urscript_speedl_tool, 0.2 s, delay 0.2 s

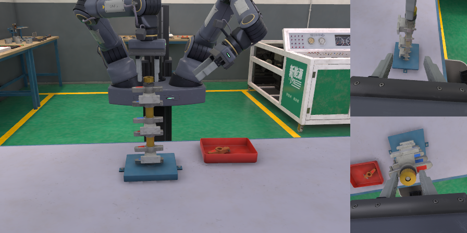R -85 214 983, 0 100 0, -100 0 4, 42. L 76 204 997, -76 64 -6, -8 0 100, 62. Base. Camera 548, 0 33 94, 100 0 0

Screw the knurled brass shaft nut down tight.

speedl(in_tool([0.000, 0.000, 0.000, 0.01, 0.00, -0.02]), a=5) # right
rq_move(255) # right
speedl(in_tool([0.000, 0.000, 0.000, 0.00, 0.00, 0.00]), a=5) # left
rq_move(110) # left
set_base([0.000, 0.000, 0.00])
